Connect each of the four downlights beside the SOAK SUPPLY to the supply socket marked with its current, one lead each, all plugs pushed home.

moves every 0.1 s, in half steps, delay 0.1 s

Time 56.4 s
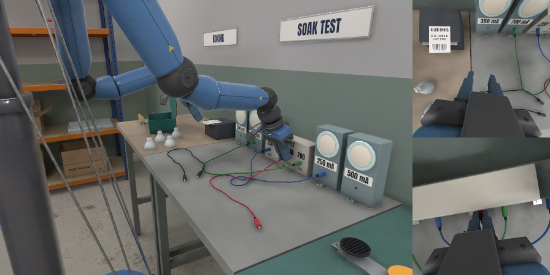C517 R567583474538591518544499410010e485509417 L492561534547587512525500403035e398521484

R512494507505500496500
R504498503503500496500
R501500502501500497500
R500500500500500500500
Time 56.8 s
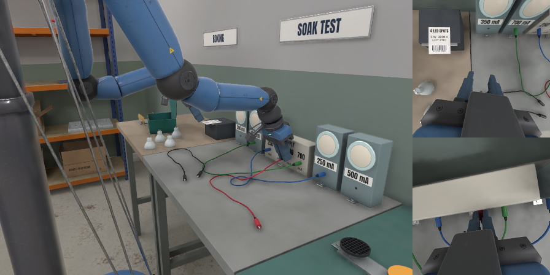C517 R567584474538591519545500410010e483510416 L493562534547587512525500403035e399520485

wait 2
R497500499
hold
R497500499500500500524
hold
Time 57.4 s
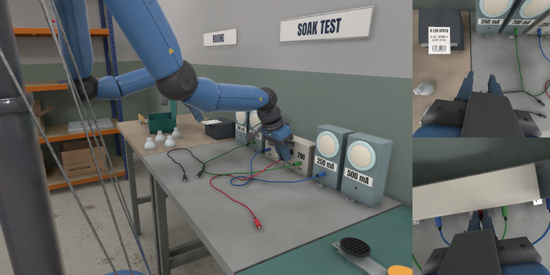C517 R567584474538590519545500410010e483510416 L493562534547588512525500403035e398521485

hold
hold
hold
hold
R496490497500502500500
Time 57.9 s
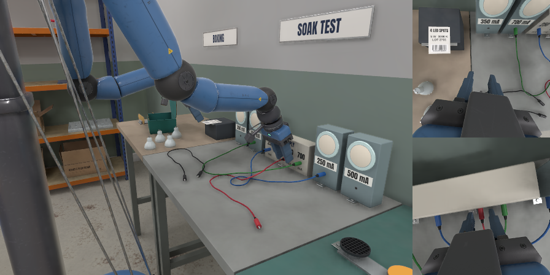C517 R567584474538591519544500410034e483510416 L493562534547587512525500403035e398521485

R488470493500506500500
R481460483500514500500
R477462471500526500500
R476476458500534500500
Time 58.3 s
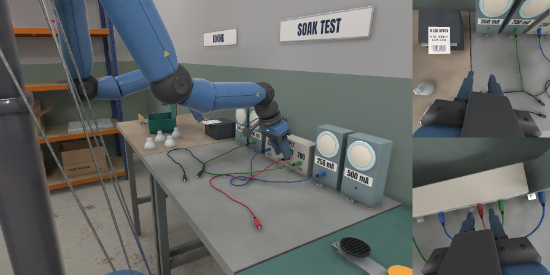C517 R564577471539591516537500407034e478513412 L493562534547588512525500403035e398521485

R477492451500538500500
R479502446500538500500
R481504445500538500500
R480504443500538500500
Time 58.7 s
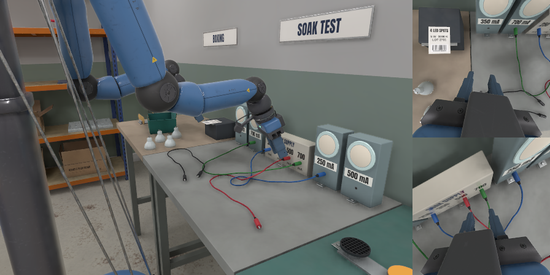C517 R559575462542591506513500401034e472515408 L493562534547587512525500403035e398521485

R478504444500538500500
R477506447500538500500
R477506447498538501500
R478504444498538501500
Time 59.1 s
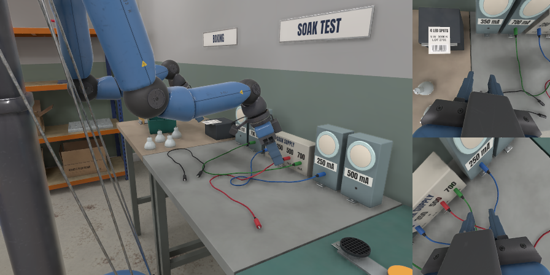C517 R554577448542591492481500402034e466518403 L493562534547587512525500403035e398521485

R478504444499538498500
R476506445499538498500
R475504448500536500500
R476504445500536500500
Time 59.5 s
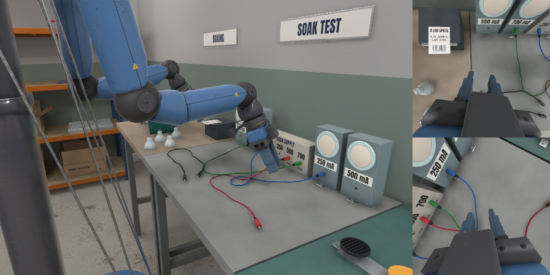C517 R549578438539590482456500410034e463519400 L493562534547588512525500403035e398521485

R476506445500538500500
R475506448498538501500
R475506448498538501500
R477506447500538500500
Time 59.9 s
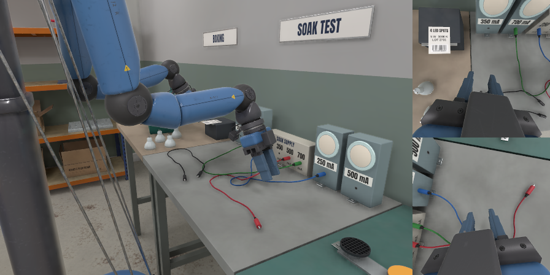C517 R543579424531590470430500428034e459520396 L493562534547587512525500403035e398521485

R474506446500538500500
R474506446500538500500
R475506448500536500500
R474508448498536501500
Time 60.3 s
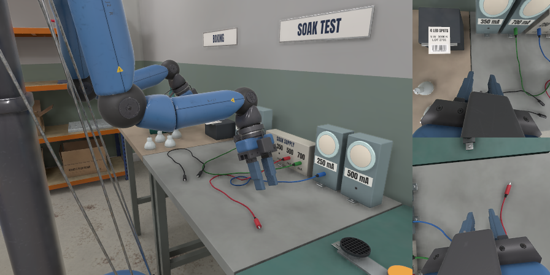C517 R538580414522590464414500448034e457520394 L493562534547587512525500403035e398521485

R474508448498538501500
R474508450500538500500
R476506449500536500500
R478506457498532501500
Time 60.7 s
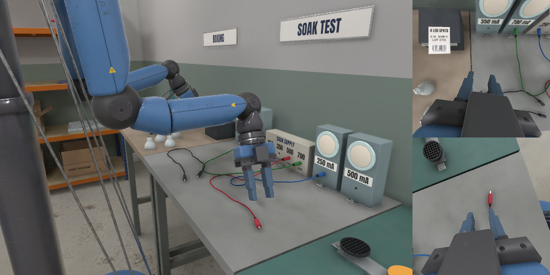C517 R532582401509590458402500478034e454520392 L493562534547588512525500403035e398521485

R484504470499524498500
R491504480500514500500
R496502491500506500500
R499500498
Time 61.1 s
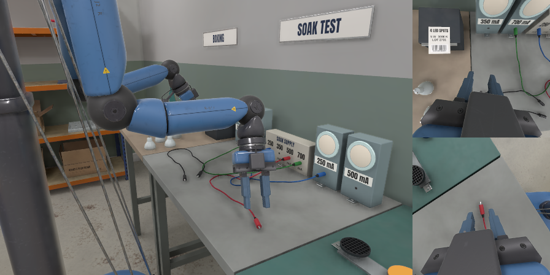C517 R529583395503590457400500493034e453520391 L493562534547587512525500403035e398521485

hold
hold
hold
R500520496498496501491
R500540491498494501500
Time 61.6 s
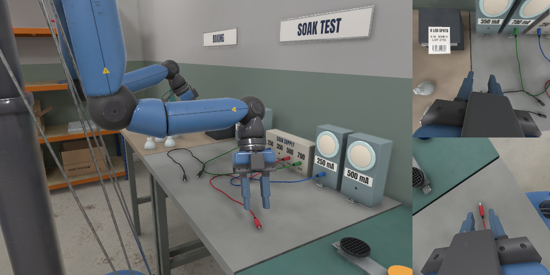C517 R529584395503590457400500493034e453520391 L493562534547587512525500403035e398521485

R500538491500496500500
R502526495
R501514497
hold
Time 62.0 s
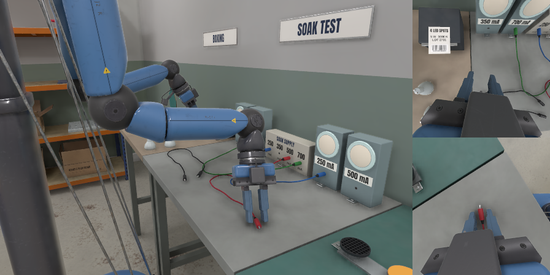C517 R529591393504590457400500491025e454520391 L493562534547588512525500403035e398521485

hold
R500500500500500500475
hold
hold
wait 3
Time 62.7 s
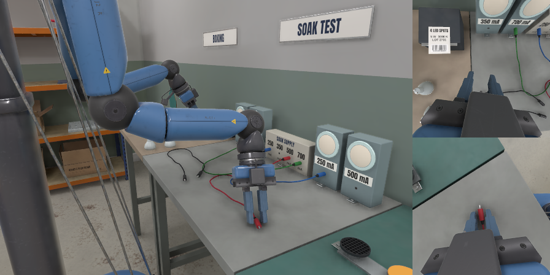C517 R529591393504590457400500491011e454520391 L493562534547587512525500403035e398521485

R500498500 L499500498500502500500
R504484500500494500500 L499502489500510500500
R510470502500488500500 L501506478500518500500
R520468506500478500500 L503510468500528500500
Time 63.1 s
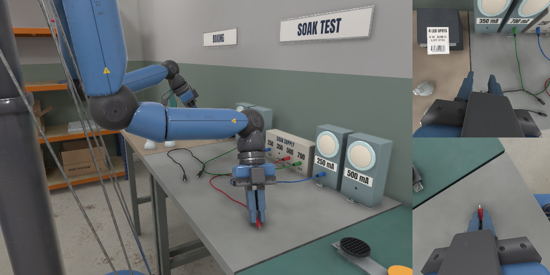C517 R530589394505590457401500488010e453520391 L493562533547587510520500402035e398521484

R530474508500468500500 L503512459501534502500
R538482511500464500500 L503512454501536502500
R541492512500464500500 L505514454498538501500
R543496511500462500500 L503514454498538501500
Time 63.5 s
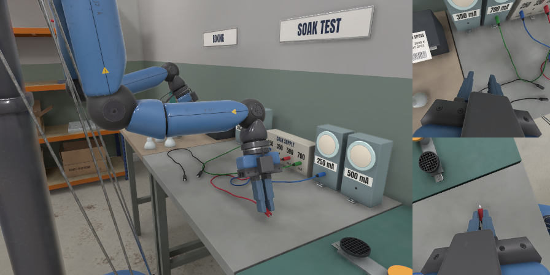C517 R535584395514590459405500468010e453520391 L493565525548588500499501400035e397521484

R543498511500462500500 L504512456501538502500
R543498511500462500500 L501512455501536502500
R542498514500462500500 L501512455500536500500
R542498514501464497500 L501514455500538500500
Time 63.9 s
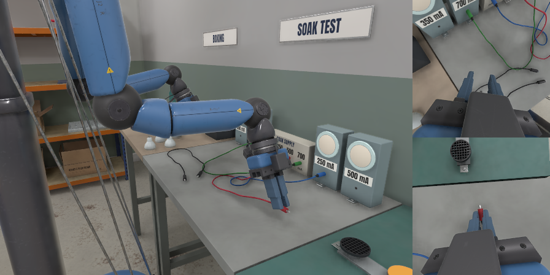C517 R546584398526590465421499439010e457520392 L494568514544588485467500406035e398521484

R542498514501464497500 L502512457500538500500
R541498512500462500500 L501512455499536503500
R542498514500462500500 L502512457501536502500
R542498514500464500500 L501514455500538500500
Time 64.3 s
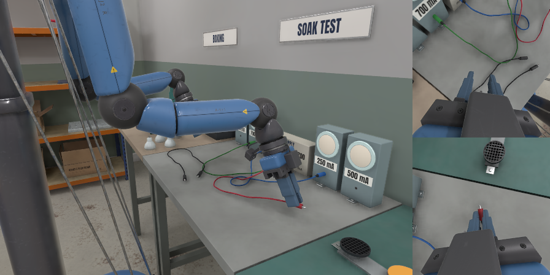C517 R555584401535590474441500419010e460520393 L494571504537589473442500419035e400521486

R542498514500464500500 L499512456500536500500
R539498513500462500500 L499512456501536502500
R539496513500462500500 L500512458501538502500
R540498514500462500500 L500512458500538500500
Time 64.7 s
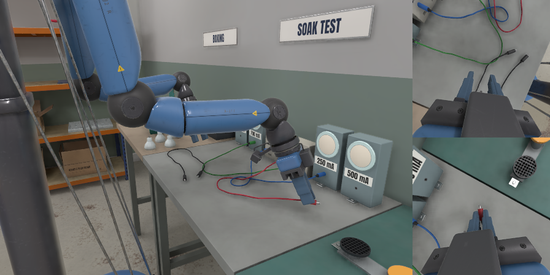C517 R565583404541590485466500406010e465519393 L494574494528589465421500438035e404520487

R540498514500464500500 L498512459500536500500
R538498515500464500500 L498512459500536500500
R538498515500462500500 L498514459501538502500
R538498515502462499500 L500512458501536502500
